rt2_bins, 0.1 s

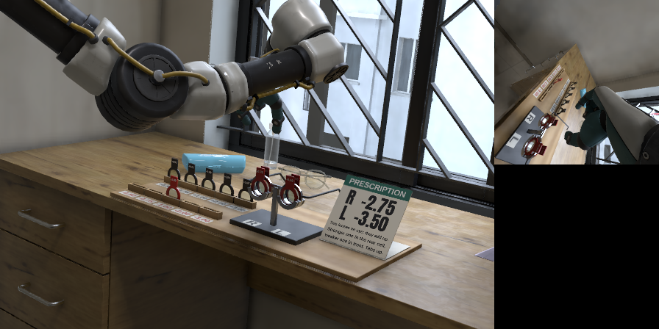R 576 -296 209, 43 2 -90, 3 100 4, 33, tips 15 14 124, 15 80 125, 6 44 74, -10 40 66, -21 39 60. Camera -420 -990 431, 79 57 -24, 60 -80 8

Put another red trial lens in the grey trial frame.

1 128 128 128 128 128 128 167 128 128 128 128 128 128 128 128 128 128 128 128 128 128 128
